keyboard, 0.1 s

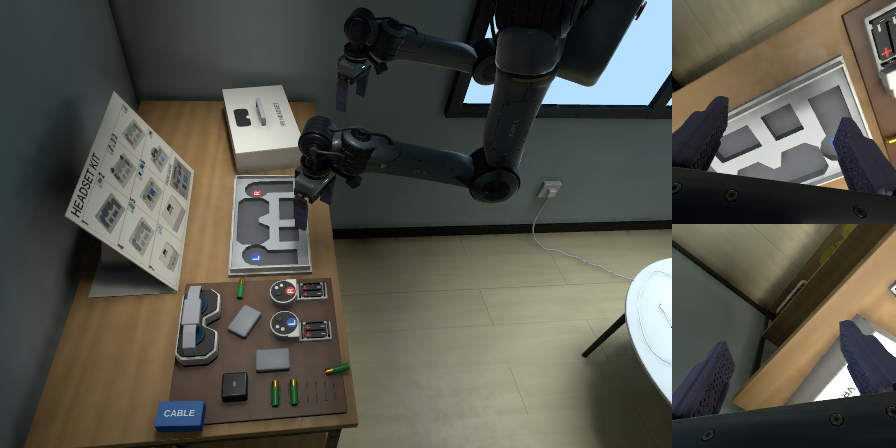R 99 682 1118, 0 100 0, -56 0 -83, 94. L 8 746 728, 0 100 0, -53 0 -85, 94. Base. Camera 882, 6 73 68, 100 -8 0

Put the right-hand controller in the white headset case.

L> a9 f3 s21 q5 x23
